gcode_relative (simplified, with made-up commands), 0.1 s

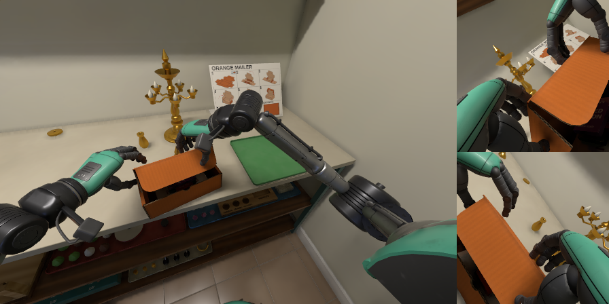R 492 -59 977, 14 12 -98, 76 62 18, 54, tips 16 12 124, 21 84 125, 4 80 125, -12 77 121, -27 79 109. L 498 93 953, 51 -36 -78, -64 45 -62, 44, tips 15 -17 125, 21 -76 125, 4 -76 125, -12 -76 122, -27 -79 109. Base. Head -19 33. Camera 146 -29 1286, 70 -28 -66, -33 -94 5

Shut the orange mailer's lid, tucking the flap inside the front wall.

T1 G91 G1 X0.4 Y0.3 Z-1.9 A1.1 B-1.4 C0.0 S37.3
T1 M100 (index) 0.1 -1.1 0.0
T1 M100 (middle) 0.0 -1.8 -0.1
T1 M100 (ring) 0.0 -1.6 0.0
T1 M100 (little) 0.1 -1.9 0.0
T2 G91 G1 X0.0 Y0.0 Z0.0 A0.0 B0.0 C0.0 S43.6
